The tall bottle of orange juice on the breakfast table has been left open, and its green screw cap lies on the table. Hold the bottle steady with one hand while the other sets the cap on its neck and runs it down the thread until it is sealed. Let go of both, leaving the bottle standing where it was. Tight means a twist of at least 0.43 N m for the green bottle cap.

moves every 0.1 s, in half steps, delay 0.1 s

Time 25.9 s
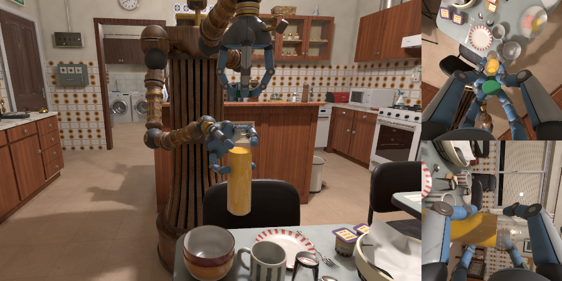C514 R520553421537512408438430466087t500443678i549498677m497550677r444500678e426575558 L521507420500600500489500401035t500527678i528499678m499471679r471499678e498464520

Rt499517495i488506496m508487496r525489492 Lt498483491
Rt499517495i488504496m506488496r524489492 L499506506t498483491
Rt499518495i488503496m505488496 L497518510498500500500t498483491m500529483e496508500
L497532512t498483491
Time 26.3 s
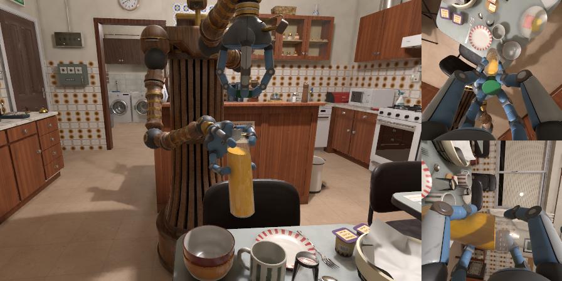C514 R520553421537512408438430466086t500442678i546505677m504547677r443498678e426575558 L521508421500600500489500401035t500527678i528499678m499471679r471499678e498464520

Rt499518495i488501496m503488496r525490492 L494542513496500500500t498483491
L496550514t498483491
Rt499518495i489500496m502488496 L497550510496500498500t498483491
Rt499519495i489500497m501489497r525491492 L497544508t498483491
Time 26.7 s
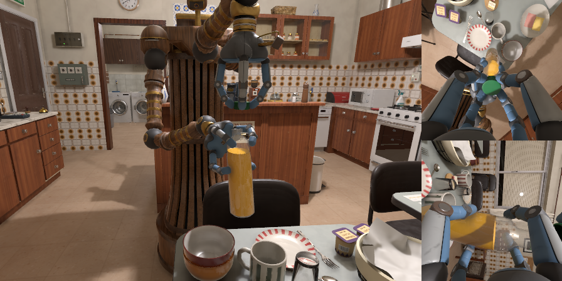C514 R520553421537512408438430466086t500442678i546503677m504546677r443498678e426575558 L520517422500600498489498401035t500527679i528499678m499471679r471499678e492471522

Rt499519495i489499497m500489497 L499538508t498483491
L501528506498500500500t498483491
Rt499519495i489498497m500490497 L500520504t498483491
L500512504498500500500t498483491
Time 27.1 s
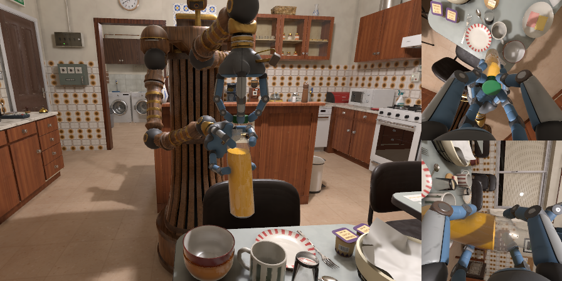C514 R520553421537512408438430466085t500441678i545502677m503546677r443498678e426575558 L520526423501600497489497401035t500527679i528499678m499471679r471499678e488477524

Rt499519495i490497497m499491497r526492492 Lt498483491
Lt498483491
Rt499519495i491496497m498491498r527493492 Lt498483491
L502498504t498483491
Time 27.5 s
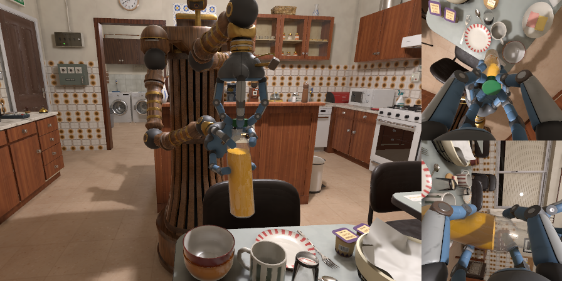C514 R520553421537512408438430466085t500441678i545501677m502546677r443498678e426575558 L519527423501600496489496401035t500527679i528499678m499471679r471499678e488478524

Rt499519495m497492498 L502500502t498483491i476500487
L502502502t498483491
Rt499519495i493497498m497494498 L502504502t498483491e511494495
L502508502t498483491
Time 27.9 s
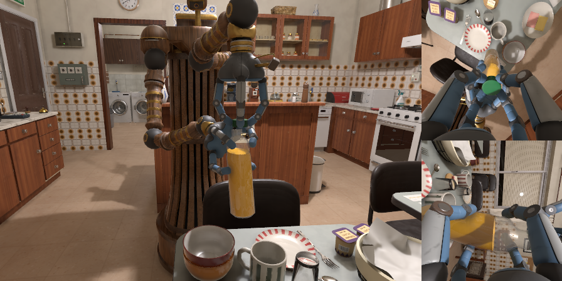C514 R520553421537512408438430466084t500441678i544499676m501545677r443498678e426575558 L519528423501600496489496401035t500527679i528499678m499471679r471499678e488479524

L502508502t498483491
L502510504t498483491
Rt499519495i495499499 L502508504t498483491
L502508504t498483491
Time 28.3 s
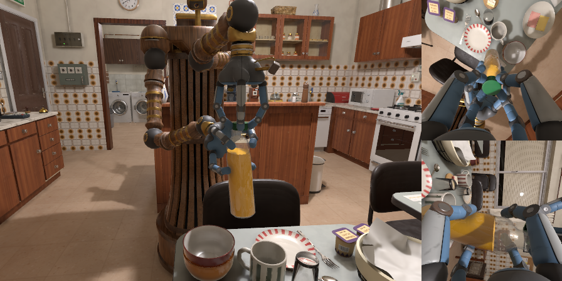C514 R520553421537512408438430466084t500441678i543497676m499544677r443498678e426575559 L520530422502600496489496401035t500527678i528499678m499471679r471499678e488479524

L502510504t498482491m500530483r520497491
R500494504t499520494i497499499m499496499r527492491 L502496504t498479489i472500484m500533480r524497488
Lt498478488i470501483m500535479r526497487
Rt499519495m499496499r526492492 Lt498478487
